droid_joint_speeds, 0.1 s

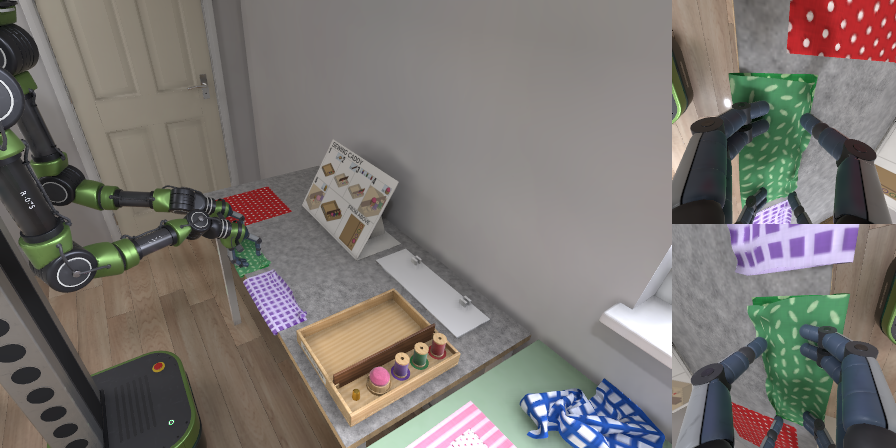R joints -25 -4 87 -45 -32 -127, 544 -74 25, 37 0 -93, -93 0 -37, 36, tips 0 -27 146, 12 25 146, -12 25 146. L joints -23 -5 88 -44 -30 -129, 542 86 24, 38 0 -92, 92 0 38, 34, tips 0 27 146, 12 -24 146, -12 -24 146. Torso joints 718. Base. Camera 279 -1093 837, 42 72 -56, 86 -50 0

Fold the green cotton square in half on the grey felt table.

[-0.01, -0.01, 0.01, -0.01, 0.00, 0.01, 0.69, 0.000, 0.000, 0.000, 0.000, 0.000, 0.000, 0.000, 0.000, 0.000, -0.01, -0.03, 0.03, -0.02, -0.01, 0.03, 0.68, 0.000, 0.000, 0.000, 0.000, -0.011, 0.007, 0.000, -0.010, 0.005, 0.000, 0.000, 0.000, 0.00]
